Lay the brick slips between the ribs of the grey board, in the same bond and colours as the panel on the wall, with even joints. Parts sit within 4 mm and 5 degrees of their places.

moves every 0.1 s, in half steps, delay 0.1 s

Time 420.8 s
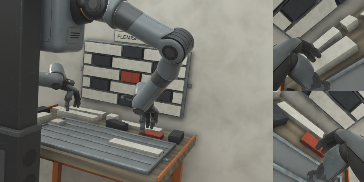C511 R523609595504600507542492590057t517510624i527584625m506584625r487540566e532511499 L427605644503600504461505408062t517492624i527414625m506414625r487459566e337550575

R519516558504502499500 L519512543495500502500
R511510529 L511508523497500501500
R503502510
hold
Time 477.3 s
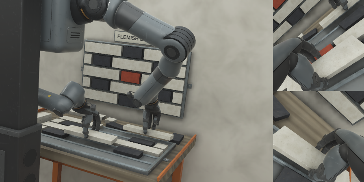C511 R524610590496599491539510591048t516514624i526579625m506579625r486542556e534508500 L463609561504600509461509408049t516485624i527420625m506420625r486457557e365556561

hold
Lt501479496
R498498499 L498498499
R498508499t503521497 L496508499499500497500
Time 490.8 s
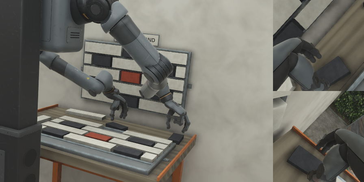C511 R558610609499600499594501466057t517510624i527583625m506584625r487540566e522533531 L486610632500600499436499423057t516490624i527417625m506416625r487460567e384532615

hold
hold
R503522497 L500524500
R508544496 L500546500500498500500
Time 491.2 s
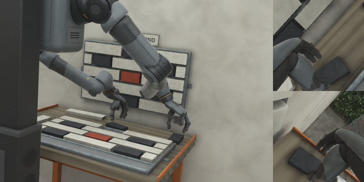C511 R558610609499600500594500466057t517510624i527583625m506584625r487540566e522533532 L486610632500600499436500423057t516490624i527417625m506416625r487460567e384532615

R506548496 L500548500
R503536499 L500536500
R500522500 L500522500e509502493
hold
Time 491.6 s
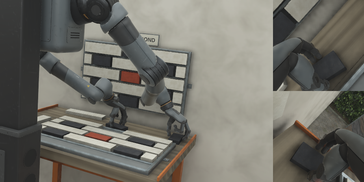C511 R559620608499600499594500466057t517510624i527583625m506584625r487540566e519535535 L486620632500600499437499422057t516490624i527417625m506416625r487460567e387535610

R500502500 L497502501
hold
L500500500
hold
hold
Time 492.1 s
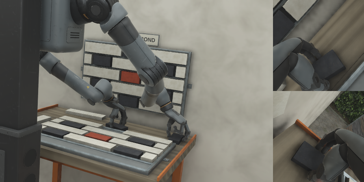C511 R559620608499600500594500466057t517510624i527583625m506584625r487540566e518536536 L486620632500600499437499422057t516490624i527417625m506416625r487460567e388535610

hold
R498500499t500505500i500495500m500495500 L500502500t500495500i500505500m500505500
R498502499
Ri500495500m500494500 Li500505500m500506499
Rt500501500i500499500m500499500 Lt501499500i500501500m500501499
Rt501513498i500494499m500494498r500500499 Lt501487498i500506499m500506498r500499498
Rt502526495i499488498m500488496r500500497 Lt502474495i499512498m500512497r500500497
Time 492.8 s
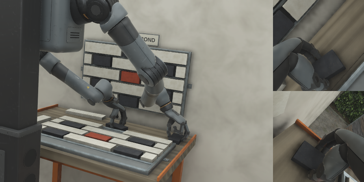C511 R559621608500600500594500466051t517512624i527580625m506580625r487540566e518536536 L486621632500600499437499422052t517488624i527420625m506420625r487460567e388535610

Rt503535491i499483497m500484495 Lt503465492i499517498m500516496
Rt502533492r500500497 Lt503467492m500516496r500500497
Ri499483497m500483496r500500497 Li499518497m500517496r500500497
R500494500t502530493m500484496 L498496499t503470493i499516497m500516496r500500497
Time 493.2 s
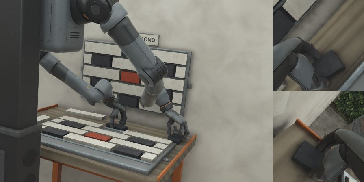C511 R559621608499600500594500466048t517515623i526579624m506579624r487540563e518536536 L486621632500600499437499422048t516485623i526421625m506421624r487460563e388535610

R494480500t503527495i499485498m500486497r500500497 L498480495t503473495i499515498m500514497r500500497
R483464500500496500500t503524495i499487498m500487497r500500497 L494462487t502476495i499512498m500512497r500500497
R454456498500482500500t503521497i499489499m500489498 L486452461502496501500t502478497i499511499m500511498
R422454497499466502500t502519497i499490499m500490498r500501498e520488450 L476448432503494499500t502481497i499510499m500510498r500499498e465504509
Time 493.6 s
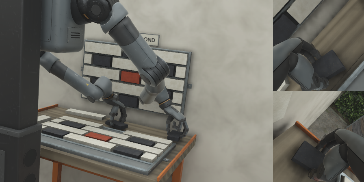C511 R557616609499600500595500469048t516514624i526579624m506579625r487540559e519535533 L485615630500600499437499422048t516486624i526421625m506421624r487460559e386534612

R403460497499452504500t502517497m500491498r500501498e520484450 L466454405503494499500t502482497i499509499m500509498r500499498e464512500
R401470498499444504500t501517498i499491499e516484455 L460466392503492499500t502483498e469520487
R404482500498442506500r500501499e514484462 L460476388503490499500r500499499e478528473
R410488502498442506500t502520497i499489499m500490498e515482471 L462482388503488499500t502481497i499510499m500510498e485530465
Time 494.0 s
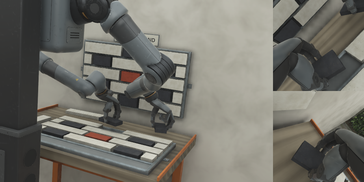C511 R536608608498600498600502505049t517514624i526579625m506579625r487541557e523532523 L478607609501600502442502419049t516486624i526421625m506421625r487459557e378537611

R413490500499442504500t502523496m500489497r500501499 L460488386503488499500t502479497r500499499e492532459
R415492499499442504500i499488498 L461490384505488498500t502478496i499511498m500510498r500499499e496534452
R415494499498442506500 L459494383505488498500e501534445
R413496500498442506500 L459498383503488499500e502532441
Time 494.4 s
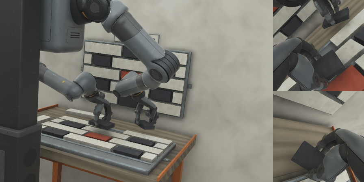C511 R517607608496600495588505547048t517514624i526578625m506579625r486543556e526529517 L470604585503600505450506414049t516486624i526421625m506421625r486458556e375544603

R408498501498442506500i499489499 L460504386503488499500t502478496e506532436
R406502500498442506500 L462508388503490499500e507530432
R404508501499446504500 L462514393503492499500e505524432
R404512501499452504500 L465518402503492499500e497522427
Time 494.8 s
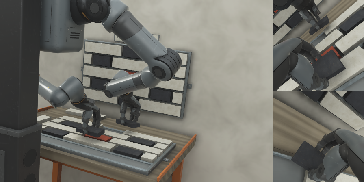C511 R497607608496600492559509580048t517514624i526579625m506579624r486543556e528527517 L461605560504600507457508410049t516486624i526421625m506421625r486457556e376551589

R422512499499466504500 L474520425e485520429
R447512500499480502500 L482518451500498500500e482516443
R474508501 L492510476e488508468
R493502502499498502500
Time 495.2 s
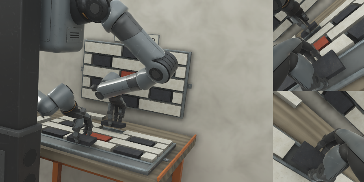C511 R482610608497599490540510591048t517514624i526579625m506579624r486543556e525529520 L456609546504600509460510409049t516486624i526421625m506421625r486457556e374555575

Rt502522496i499489498m500490498
hold
R500500500502500501500 L498500499
R500510500502500505500 L496510499498502495500
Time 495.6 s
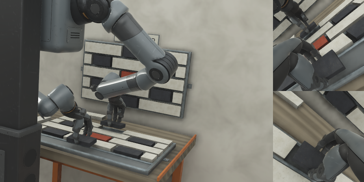C511 R482610608496599490539511591048t517514624i526579625m506579625r486543556e525530520 L456610546504600508460509409049t516486624i526421625m506421625r486457556e373555573

R503520499504500508500 L494520500496506492500
R502522501 L496522501
R502518501 L499518502
R500510500 L500512500
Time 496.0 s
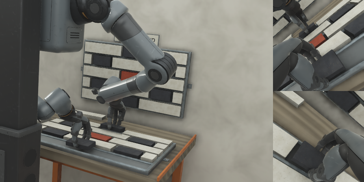C511 R482614608492599492539510592048t517514624i526579625m506579625r486543556e525531519 L456614546508599507458509410049t516486624i526421625m506421625r486457556e371555575

R498506499 L500506500
hold
L500500500
R500498500
hold
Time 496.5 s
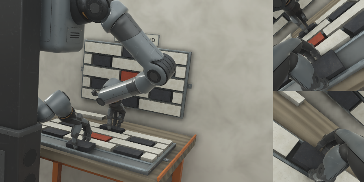C511 R482616608492599492539510592048t517514624i526579625m506579625r486543556e524531519 L456615546507599507458509410049t516486624i526421625m506421625r486457556e372555574

R500500500t502516498i499492499m500492499 Lt502483497i499508499m500508498
Rt501506500i500497500m500497500 L500500500t501494500i500503500m500503500
Rt500499500i500501500m500501500 Lt500501500i500499500m500499500
R500494500t500499500i500501500 L498496499t500501500i500499500
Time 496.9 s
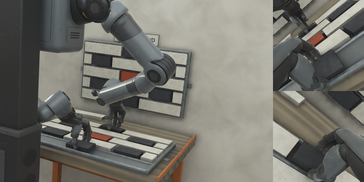C511 R482616608492599492539510592050t517513624i526579625m506579625r486543556e524532519 L456616546507599507458509410050t516487624i526421625m506421625r486457556e372555574

R500488500t500499500i500502500m500502500 L498488499t500501500i500498500m500498500
R500478500t500498500i500502500m500502500 L497474503t500502500i500498500m500498500
R497472503t500497500i500503500m500503500r500499504 L490462509500502500500t500503500i500497500m500497500r500501503
R488468517t500498500r500497506 L468460531500512500500r500502506e468490554
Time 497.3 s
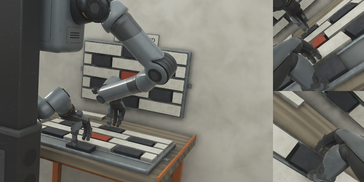C511 R482612608492599492539510592054t517511624i527582625m506582625r486543556e524531519 L455611546508599507458509410054t516489624i527418625m506418625r486457556e371555575

R474466535501500498500r500498508 L445462552499524502500t500501500r500503507e445478588
R459472555503498497500 L427470572501536503500r500501506e424456615
R448480568505498498500r500500504 L417478583501544503500r500500505e413430628
R444488571506498496500r500500503 L414488586501552504500e410402631
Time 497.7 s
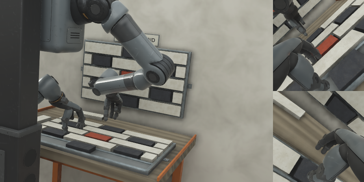C511 R476606617493600494538508592057t517510624i527583625m506583625r487540564e523532525 L443604558508600505440509421058t516491624i527417625m506417625r487460564e360550592

R444492571506498496500 L415492582501556504500e414380620
R446496574508496496500 L418496579501558504500e421364601
R446502574510496495500 L421500578500558506500e417362566
R444504573510498495500 L423502577498558506500e411370529
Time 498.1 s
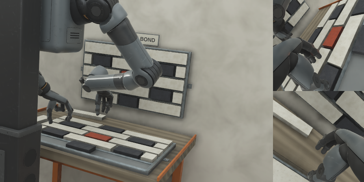C511 R464605633497600498536503593057t517509624i527583625m506583625r487540567e514539539 L424602576507600503412507453058t516491624i527417625m506417625r487459566e341525618

R442506573508498495500 L422504576498558506500e411386500
R444508571508496495500 L421508578501560504500
R447510570510496497500e442500560 L422510576499558504500
R454512562508498496500e447494553 L428512570499550504500
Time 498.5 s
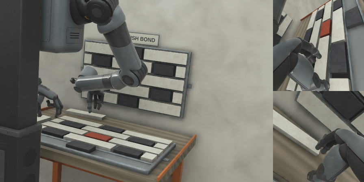C511 R451607650501600504534495594057t517509624i527583625m506583625r487540567e501541554 L408603592505600501400505495058t516491624i527417625m506417625r487459566e323500620

R462512552507498498500 L433516563500540506500e436500435
R464510547505498498500 L431518560500536506500e453510443
R462512548505498498500 L433516563499536504500e472512460
R463516550505498498500 L429522566501534504500
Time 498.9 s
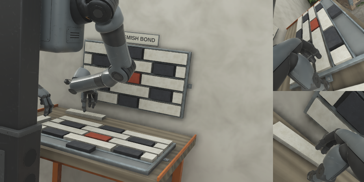C511 R443609662503600509533491594057t517509624i527583625m506583625r487540567e489540564 L393605606501600499404501526058t516491624i527417625m506417625r487459566e310496608

R470518542 L444522554499526502500
R481512529 L465518538499516502500
R491506512502500501500 L483510517499508502500
hold
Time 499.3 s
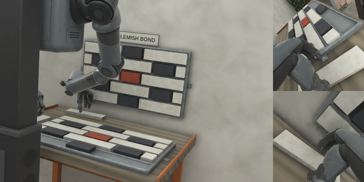C511 R437612670504599510532489594057t517509624i527583625m506583625r487540567e477538571 L382610616500600499409500542058t516491624i527417625m506417625r487459566e308498605

L501500498502500501500
hold
R499504502
R501520509
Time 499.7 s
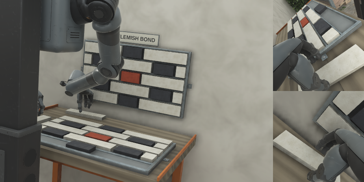C511 R437612669504599511532488594057t517509624i527583625m506583625r487540567e477538571 L382610616499600499410500543058t516491624i527417625m506417625r487459566e308498605

R503534514
R507528517
R506514519e481486519
R507510517497500501500e484484520
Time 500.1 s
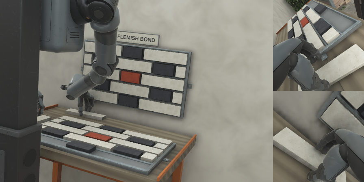C511 R438618673504599511532489594057t517509624i527583625m506583625r487540567e471537573 L382610616499600499410500543058t516491624i527417625m506417625r487459566e308498605

R506512513495500502500e482486515 L500502500
R501508503488500504500e488484515 L500522500
R499504496481500506500e496482516 L501542498
R498502495485500505500 L501544498
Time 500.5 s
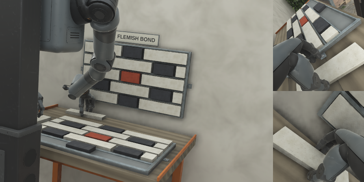C511 R439620674501600504532495595058t517509624i527584625m506584625r487540567e468533576 L382613616499600499410500543058t516491624i527417625m506417625r487459566e309500606

R499502497m500499499 L502536501
Re502494507 L500522500
R500502500 L500510500
R501500503i500498500m500499500
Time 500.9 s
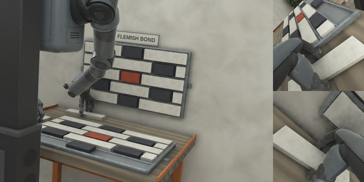C511 R438620674500600500532500595058t517509624i527584625m506584624r487540567e468531578 L382620616499600499410500543058t516491624i527417625m506417625r487459566e311506605

Ri500499500
hold
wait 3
R503500499 L501498498
hold
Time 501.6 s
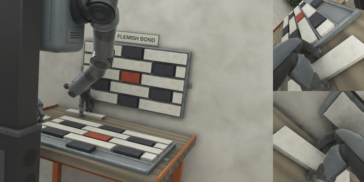C511 R438620674500600500532500595057t517509624i527583625m506583624r487540567e467531579 L382620616499600499410500543058t516491624i527417625m506417625r487459566e311506605

hold
hold
Rt500505500i500495500m500495500 L500502500t501495500i500505500m500505500
R500502500e502494507
Ri500499500e504492508 Li500505500m500505500
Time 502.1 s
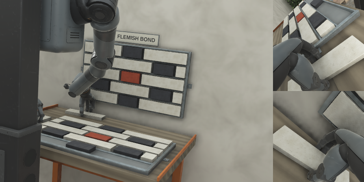C511 R439620674500600500532500595054t517511624i527582625m506582624r487540567e468531579 L382620616499600499410500543054t517489624i527419625m506419625r487459566e311506605

Rt500499500m500500501 Lt500499500i500501500m500501500
Rt501512498i500494499m500495499r500500499 Lt501487498i500506499m500506498r500500499
Rt502525495i499487498m500489497r500500497 Lt502474495i499512498m500512496r500500497
Rt503535491i499482497m500483495 Lt503465491i499517497m500517495
Rm500484496r500500497 Lt503467493m500516496r500500497
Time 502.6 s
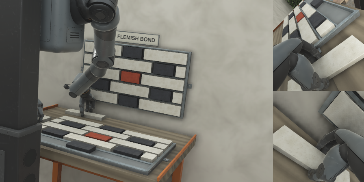C511 R439621674500600500532500595049t517514623i527580624m506580624r487540566e468530580 L382620616499600500410500543049t517486623i526421624m506421624r487459565e311506605

Rt503532492i499482497m500483496r500500497 Li499517498m500517496r500500497
R499498497t502530493i499483497m500484496r500500497 L503496499t502470493m500516496
R493492485t502527494i499485498m500485497r500500497 L503488499t502473494i499514498m500514497r500500497
R488484468t502524495i499487498m500487497r500500497 L503476497t502476495i499512498m500512497r500500497
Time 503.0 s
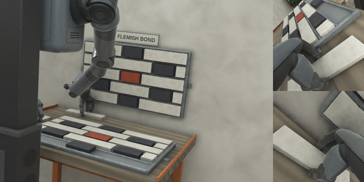C511 R439621674500600500532500595048t517515623i527579624m506579624r487540562e468530579 L382620616499600499410500543048t516486624i526421625m506421625r487459561e311506605

R499466461t502521497i499488499m500489498 L510466484501492498500t502480497i499510499m500511498
R513448453t502519497i499489499m500490498r500501498 L518460468501482498500t502482497i499509499m500510498r500499498
R529446432t502517498i499490499r500501498 L525462454501472498500t502483498m500509498r500499498
R540454408501500498500i499491499m500491498 L529468449501464498500t502484498i499509499
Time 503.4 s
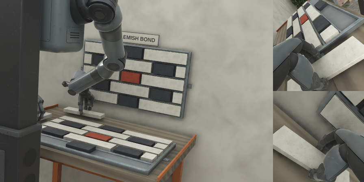C511 R438615666500600500532500595049t516514624i526579625m506579625r487540559e483531577 L384614613500600499407500537049t516486624i526421625m506421625r487459558e309502604

R547466394503502499500r500501499 L529476449501460498500r500499499
R547472387t502520497i499490499m500491498e595498432 L528482453501460496500t502481498
R548478385500502500500t502521497m500490498r500501499e585492431 L525486454501460496500t502480497i499510499m500510498r500499499
R548482385501502498500r500501499e576490425 L524488456501460496500t502479497
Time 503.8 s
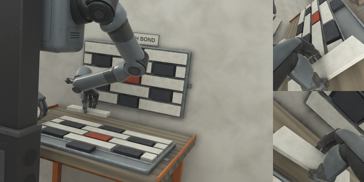C511 R448607645500600502533498594049t517514624i526579625m506579625r487542557e506532564 L390609603502600500400502509049t517487624i526421625m506421625r487458557e305499601

R548486385501502498500e567488420 L525490460501460496500i499510498
R548488385501502498500e561482418 L523492459501460496500
R548490383501502498500e556476416 L523492459503460499500
R546492383501502498500e550470414 L523492459503460499500
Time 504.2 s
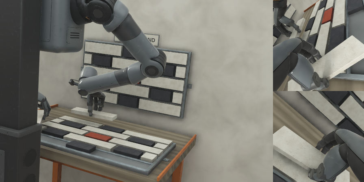C511 R458604621501600503535496594049t517514624i526579625m506579625r486543556e521529546 L396607594504600502402504478049t517486624i526421625m506421625r486457556e303503595

R546494385502502501500e545464412 L523494459501460496500m500511497
R548496385502502501500e540456412 L523496459501460496500
R548498383501502498500e535450415 L524496458501460498500t501478496
R548498385501502498500e525446418 L524496458501460498500
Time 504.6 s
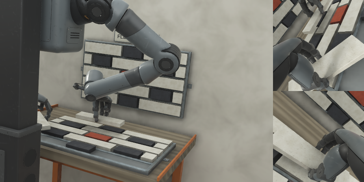C511 R469602595502600505536495593049t517514624i526579625m506579625r486543556e531521527 L401607586504600504414506449049t517486624i526421624m506421625r486457556e304513588

R548502385503502499500e521440425 L526498456503460497500
R548502385 L527500454503460499500
R547504387501502498500 L528500453501460498500
R547506387501502498500 L528502451501462498500
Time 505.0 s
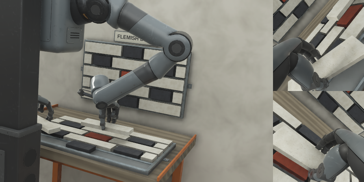C511 R480603570503600507537492593049t517514624i526579625m506579625r486543556e536508510 L407607576504600506433508426049t516486624i526421624m506421625r486457556e308526576

R547510387502502501500 L528506453501466498500
R547512387502502501500 L526508456501472498500
R543516392501502498500 L520508467501480498500
R540518402e499472485 L514506478501488498500
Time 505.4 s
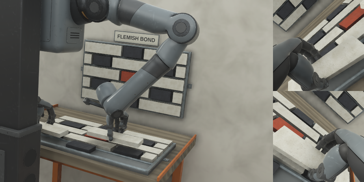C511 R490605546503600509539491592049t517514624i526579625m506579625r486543556e537495499 L413608566504600508455509411049t516486624i526421624m506421625r486457556e316538562

R531518426 L507502488500494500500
R521516452 L501500496
R511510476
hold
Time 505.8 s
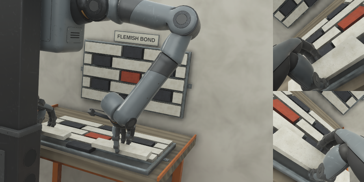C511 R497609529504600509539490592049t517514624i526579625m506579625r486543556e536492496 L415609563504600508461509409049t516486624i526421624m506421625r486457556e319540557

hold
hold
hold
hold
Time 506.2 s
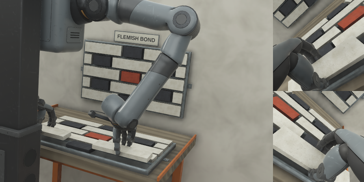C511 R498610528504600508539491592049t517514624i526579625m506579625r486543556e536492496 L415609563504600508460509409049t516486624i526421624m506421625r486457556e319540557

R497498501
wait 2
R500498500 Lt503478496i499510499
hold
R500500500 L500498500e502504505
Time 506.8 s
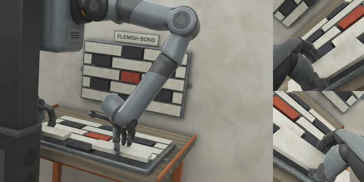C511 R497610528504600508539491592049t517514624i526579625m506579625r486543556e536493496 L415609563504600508460509409049t516486624i526421624m506421625r486457556e319540558

R500508500501500503500 L501508498502498501500e507508505
R500518500502500505500 L503518499501498503500
R500520500 L502520501
R500518500 L500518500
